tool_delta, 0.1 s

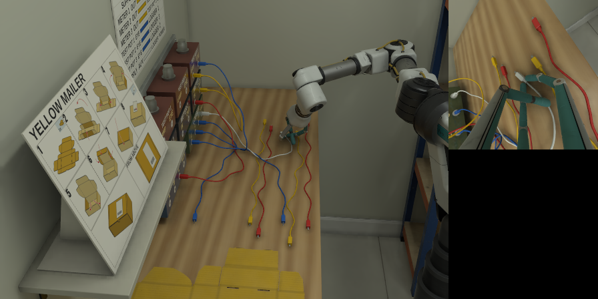R 191 1019 1711, -21 79 58, 28 62 -74, 38, tips 0 53 154, 10 6 200, -10 6 199. Base. Camera 1038, -2 53 85, 100 3 0

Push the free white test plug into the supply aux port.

R500504510500500500500t500500500i500500500m500500500 B500500500
